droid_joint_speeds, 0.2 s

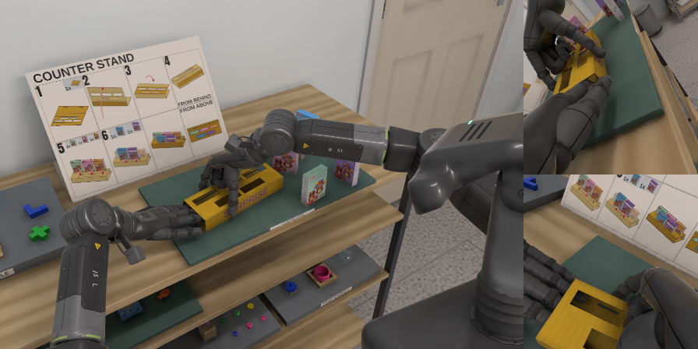R joints 107 0 -89 58 -93 53 -134, 636 161 43, -16 34 -93, 93 37 -3, 60, tips 15 -5 125, 16 96 126, 6 43 70, -10 41 60, -22 41 55. L joints 68 53 -38 82 -78 76 129, 581 285 -13, 11 -18 -98, -37 91 -21, 26, tips 55 -104 75, 26 -142 98, 5 -148 108, -18 -145 98, -40 -121 88. Torso joints 154. Base. Camera -111 377 697, 73 -32 -60, -40 -92 0

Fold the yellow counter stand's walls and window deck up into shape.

[-0.02, -0.07, 0.05, -0.18, 0.12, 0.12, -0.15, 0.56, 0.001, 0.042, 0.005, 0.004, -0.047, 0.004, 0.000, 0.002, -0.022, 0.000, 0.004, -0.021, 0.000, 0.002, -0.019, -0.10, 0.20, 0.11, -0.03, 0.20, 0.09, -0.21, 0.77, 0.000, 0.000, 0.000, 0.000, 0.000, 0.000, 0.000, -0.005, 0.000, 0.008, -0.005, 0.000, 0.000, 0.000, 0.000, 0.000, 0.000, 0.000, 0.00]
